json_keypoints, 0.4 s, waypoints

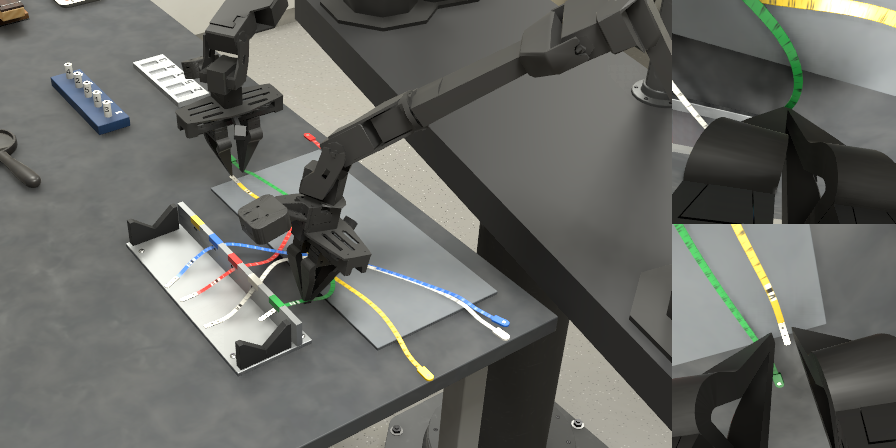R 469 -94 33, -1 -1 -100, 99 15 -1, 16. L 480 214 29, 24 5 -97, -20 98 0, 0. Camera 842 1137 859, -32 -74 -59, -92 39 1
{"right": {"points": [469.7, -92.8, 152.9, 450.8, -96.3, 33.0, 486.7, -90.8, 32.7]}, "left": {"points": [450.8, 208.8, 144.8, 478.0, 224.3, 28.5, 481.9, 204.7, 28.5]}}

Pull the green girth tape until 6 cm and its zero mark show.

{"right": {"points": [469.6, -92.9, 152.9, 450.7, -96.3, 33.1, 486.8, -90.7, 32.8]}, "left": {"points": [469.0, 212.5, 147.5, 496.5, 228.1, 31.3, 500.3, 208.5, 31.3]}}
